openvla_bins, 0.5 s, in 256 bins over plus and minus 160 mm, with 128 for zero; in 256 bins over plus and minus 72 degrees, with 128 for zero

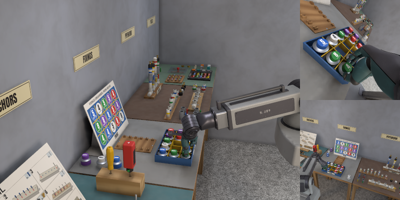R 170 247 1513, 2 93 37, 9 -38 92, 33, tips 15 22 122, 24 70 123, 6 69 123, -8 28 66, -17 31 57. Base. Camera 1639, -1 -93 -36

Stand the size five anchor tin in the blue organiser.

138 91 153 128 131 129 101 129 129 128 128 129 128 128 131 128 127 130 137 126 129 138 128 128 128
